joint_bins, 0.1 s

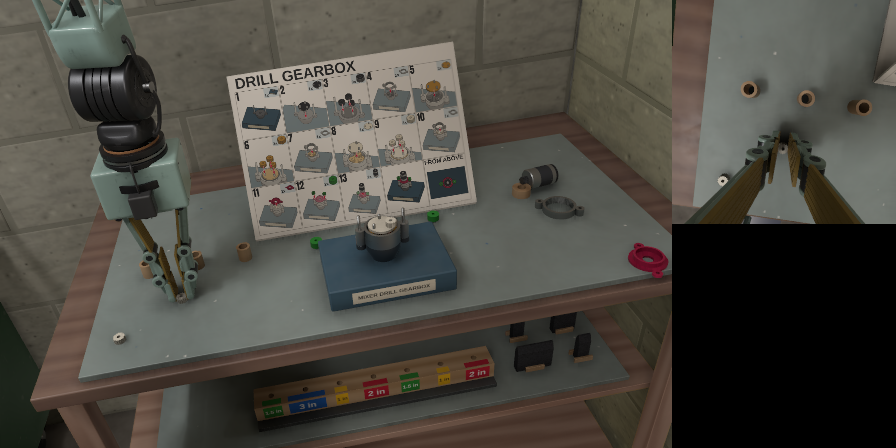R joints 15 48 126 1 7 -17, 619 -153 38, 0 0 -100, 2 -100 0, 15. Torso joints 164. Camera -162 -364 637, 82 -6 -56, -15 -98 -11

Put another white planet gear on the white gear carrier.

128 125 129 128 130 128 12 128
